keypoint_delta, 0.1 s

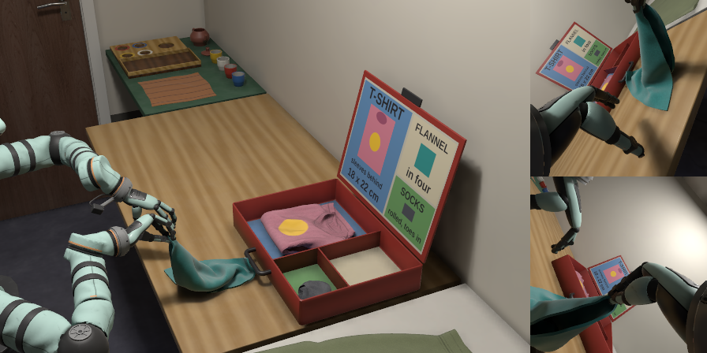R -239 925 1293, 69 67 28, 40 -68 61, 0, tips 11 36 105, 18 41 105, 3 43 106. L -299 1003 1450, 17 98 7, -98 17 3, 79, tips 13 7 104, 18 -86 105, 4 -85 105. Base. Camera 1882, -1 51 86, 100 2 0

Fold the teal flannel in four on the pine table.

R501500498500500499499501501t508541474i495473483m502484491 L494523475515501501505494509t500500500i500500500m500500500 B500500500
